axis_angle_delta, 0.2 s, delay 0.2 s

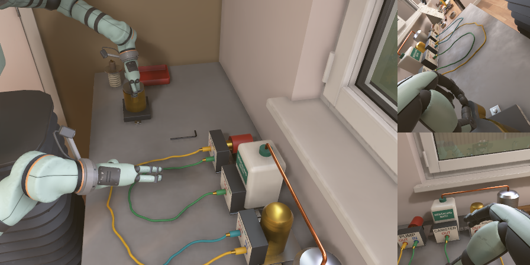R 382 -241 245, 36 70 -61, 89 -45 2, 81, tips 13 -10 103, 18 89 104, 3 90 105. L 390 267 112, -1 2 -100, -26 96 2, 0, tips 14 -31 89, 16 -49 92, 6 -38 53. Base. Camera 404 -759 751, 16 76 -63, 98 -20 1

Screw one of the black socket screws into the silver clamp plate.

right position: 0.0 0.1 0.0; rotation: -0.94 -0.19 0.28 0.1
left position: 0.0 -0.2 0.0; rotation: -0.02 0.00 -1.00 55.1; thumb: 0.3 -1.3 -0.7; index: 0.2 1.4 -1.0; middle: 0.0 0.0 0.1
base: 0.0 0.0 0.0
